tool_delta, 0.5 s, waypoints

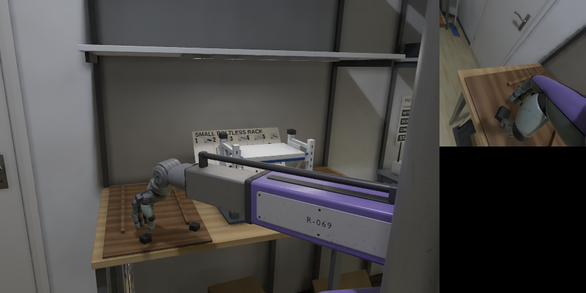R -228 483 865, 0 100 0, -73 0 68, 40, tips 15 20 122, 21 75 123, 4 75 123, -13 76 120, -28 77 107. Base. Camera 544, 0 25 97, 100 -1 0

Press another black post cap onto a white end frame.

R500500532500500501501t500500500m500501499r500500500l500500500 B500500500
